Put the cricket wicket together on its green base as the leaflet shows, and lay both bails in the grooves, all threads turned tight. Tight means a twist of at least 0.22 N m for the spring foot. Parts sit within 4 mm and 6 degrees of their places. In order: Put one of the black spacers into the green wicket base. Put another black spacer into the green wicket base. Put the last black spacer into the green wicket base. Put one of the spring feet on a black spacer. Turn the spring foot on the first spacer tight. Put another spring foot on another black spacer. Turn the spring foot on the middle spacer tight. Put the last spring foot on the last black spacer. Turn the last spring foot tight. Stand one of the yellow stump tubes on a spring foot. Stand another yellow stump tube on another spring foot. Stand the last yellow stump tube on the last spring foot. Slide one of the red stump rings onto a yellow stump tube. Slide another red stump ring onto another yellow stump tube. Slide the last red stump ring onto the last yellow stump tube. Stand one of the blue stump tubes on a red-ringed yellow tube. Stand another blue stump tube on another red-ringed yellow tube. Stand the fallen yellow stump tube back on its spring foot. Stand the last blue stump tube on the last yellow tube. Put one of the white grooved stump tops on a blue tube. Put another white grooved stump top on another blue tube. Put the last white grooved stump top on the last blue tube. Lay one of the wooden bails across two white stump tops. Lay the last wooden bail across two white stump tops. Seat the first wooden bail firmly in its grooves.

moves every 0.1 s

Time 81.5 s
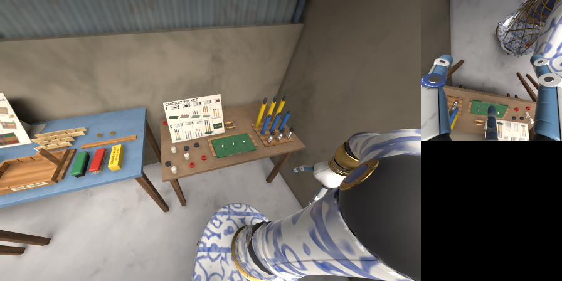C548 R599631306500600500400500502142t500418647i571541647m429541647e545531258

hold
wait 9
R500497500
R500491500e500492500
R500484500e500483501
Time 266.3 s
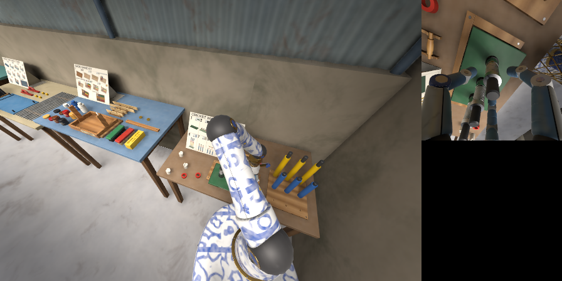C549 R560699353500600499456499410062t500461647i534519647m467520646e511576328

R500475500501500500500
R501463500501499500500
R503456500500495500500e495475479
R508456502500489500500e499478481
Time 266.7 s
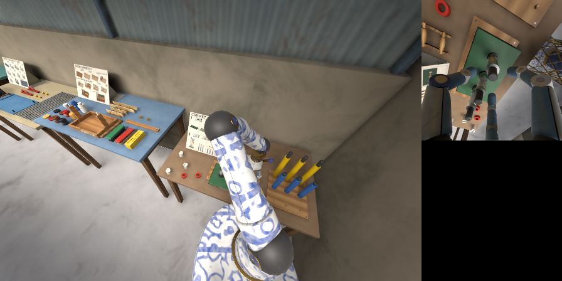C548 R561685353500600501459501409063t500461647i534520647m466520646e510567321

R514459504499484500500e507480486
R521464506499482500500e513483492
R525468507499481500500
R526472507500481500500
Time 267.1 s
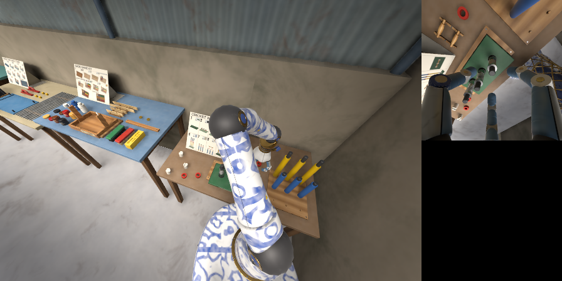C548 R569669355500600500483500401063t500461647i534520647m466520646e515560317

R527475508500481500500
R527478508500481499500
R528479508500481499500
R528480508500482500500
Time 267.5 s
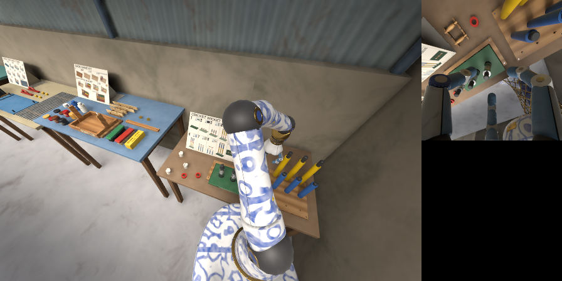C549 R580659359500600500512500401063t500461647i534520647m466520646e523556317

R529482509500482500500
R530483510500481500500
R531484509501481500500
R532486509501481500500
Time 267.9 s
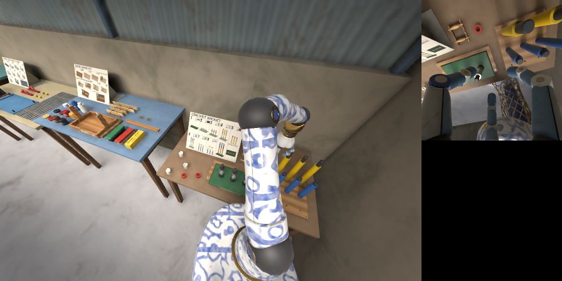C548 R593652363500600500538500408063t500461647i534520647m466520646e533556319

R533488510500482499500
R535491511500482499500
R535496511501482500500
R535502510501483500500
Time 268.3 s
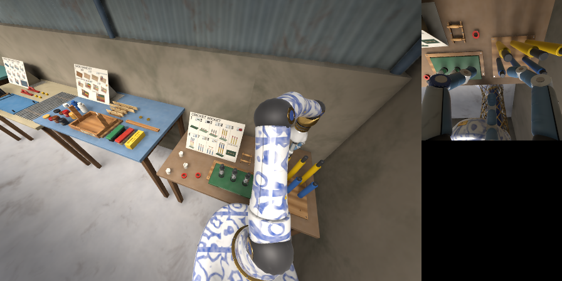C548 R607649367500600499562500421063t500461647i534520647m466520646e545559322

R530509509501485500500
R519516506501488499500
R509517503501492499500
R503510501
